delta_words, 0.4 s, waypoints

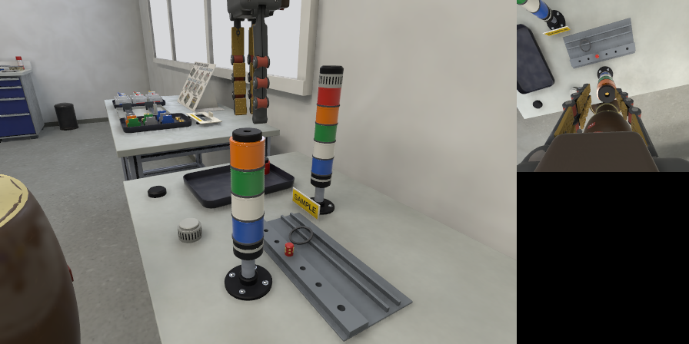R -7 76 441, 1 100 1, 29 1 -96, 52. Camera 405, 0 39 92, 100 -1 0

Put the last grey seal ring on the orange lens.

R right 47 down 47 away 74 tipaway 3 tipright 6 close 38
